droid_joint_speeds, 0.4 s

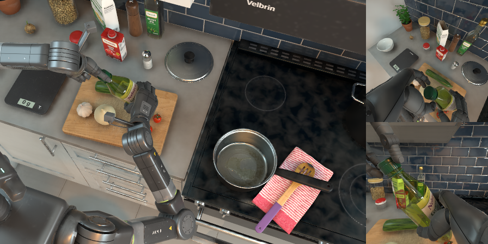R joints 31 31 -19 132 24 -73 65, 495 -129 155, 45 56 -70, 89 -25 38, 58, tips 16 10 124, 20 83 125, 4 85 125, -13 86 122, -28 86 109. L joints 117 9 -81 87 90 -103 151, 463 -57 289, 17 -52 -83, -43 -80 42, 44, tips 15 -17 125, 24 -76 125, 6 -76 126, -10 -41 64, -22 -40 57. Torso joints 306. Camera -83 -481 1290, 43 13 -90, 32 -95 1

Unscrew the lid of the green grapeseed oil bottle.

[0.00, 0.00, 0.00, 0.00, -0.01, 0.00, 0.00, 0.55, 0.000, 0.000, 0.000, 0.000, 0.000, 0.000, 0.000, 0.000, 0.000, 0.000, 0.000, 0.000, 0.000, 0.000, 0.000, 0.05, 0.30, -0.14, 0.58, -0.45, 0.54, -0.73, 0.54, 0.000, 0.000, 0.000, 0.000, 0.000, 0.000, 0.000, 0.000, 0.000, 0.000, 0.003, 0.002, -0.001, 0.000, 0.003, 0.001]
